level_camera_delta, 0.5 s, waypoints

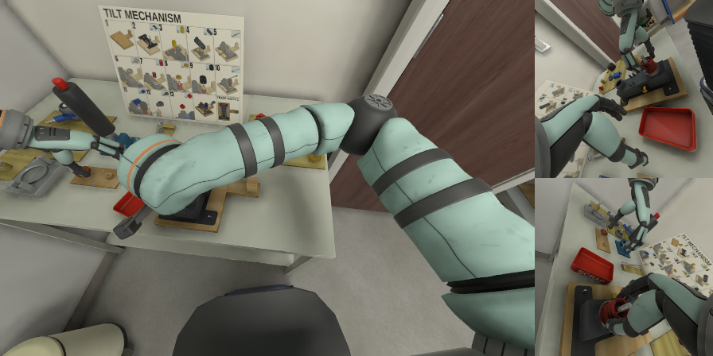R -179 351 181, 0 100 0, -63 0 78, 32, tips 13 15 105, 20 60 105, 6 60 105. L -349 331 231, 0 100 0, -88 0 -48, 65, tips 13 -1 105, 20 -78 106, 5 -78 105. Base. Head -6 42. Camera 441, 3 85 53, 100 -3 0

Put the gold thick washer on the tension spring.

R500500500500500500533t500485500i500518500m500517500 L500500500500500500501t500500500m500500500 B500500500 E500500
